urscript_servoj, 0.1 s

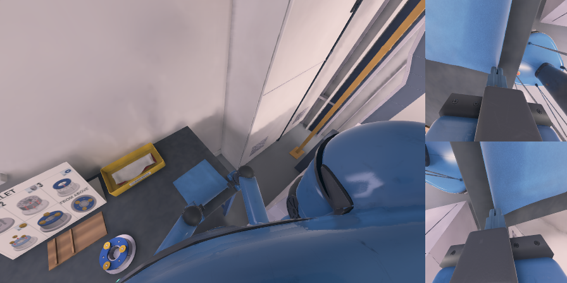R joints 15 -19 108 13 -81 -122, 346 -238 40, 18 17 -97, 94 25 22, 2. L joints -55 -15 104 -9 -76 -20, 288 -18 39, 26 -10 -96, -94 -25 -23, 2. Torso joints 840. Base. Camera 97 -28 906, 54 -22 -81, -38 -92 0
servoj([0.2672, -0.3319, 1.8847, 0.2210, -1.4210, -2.1284]) # right
rq_move(250) # right
servoj([-0.9551, -0.2587, 1.8216, -0.1624, -1.3328, -0.3546]) # left
rq_move(250) # left
set_torso([0.840])
set_base([0.000, 0.000, 0.0000])

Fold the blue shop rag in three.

servoj([0.2249, -0.2837, 1.8845, 0.1841, -1.5146, -2.0794]) # right
servoj([-0.8950, -0.2356, 1.8331, -0.1005, -1.3935, -0.4149]) # left
rq_move(255) # left
set_base([0.000, 0.000, 0.0003])
